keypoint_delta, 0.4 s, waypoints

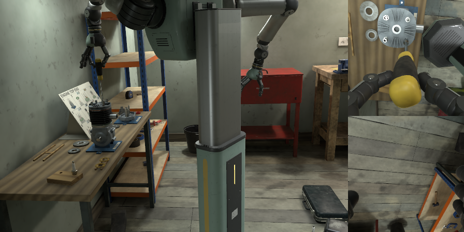R 419 394 1838, -23 96 13, -96 -21 -17, 117, tips 0 -68 145, 23 67 147, 0 67 147, -23 67 147. L -371 159 1560, 0 100 1, 99 0 -12, 25, tips 0 22 144, 23 -80 144, 0 -21 146, -23 -78 145. Base. Camera 596, -1 27 96, 100 5 0

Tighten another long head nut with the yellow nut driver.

R500500500504501501495499499t500499500i500499500m500500500r500499500 L498492499485500508516500493t500474488i500502500m500538480r500500500 B500500500
